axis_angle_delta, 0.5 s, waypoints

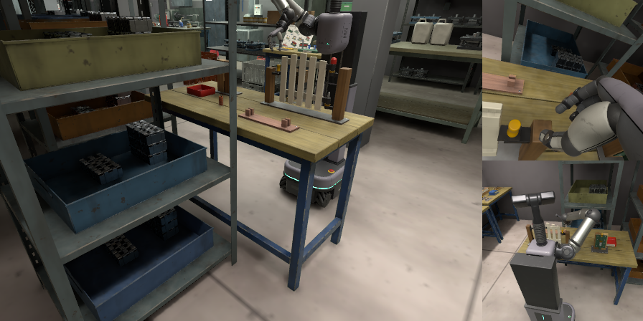R 528 -59 1088, 20 36 -91, 87 -50 -1, 16, tips 13 19 104, 12 59 105, 6 36 62, -8 34 55. Base. Camera 1838 916 1273, -65 -60 -46, -68 73 1

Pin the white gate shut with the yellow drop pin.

done
